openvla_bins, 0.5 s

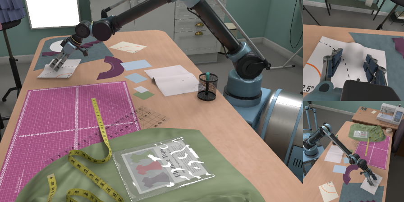R -507 -203 1522, -67 63 39, 3 -51 86, 76. Camera 614, 0 -87 -50

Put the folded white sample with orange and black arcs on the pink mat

131 118 141 128 128 129 120
